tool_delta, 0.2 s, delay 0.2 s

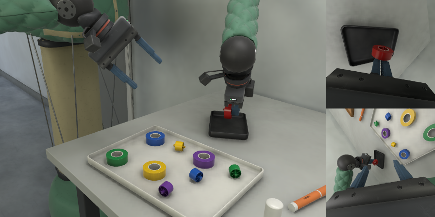R -42 180 678, 70 70 11, -70 71 -10, 72. L 215 331 814, 16 88 45, 30 -48 83, 5. Camera 392, 0 37 93, 100 0 0

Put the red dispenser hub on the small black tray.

R500500500500500500500 L500495510500500500496
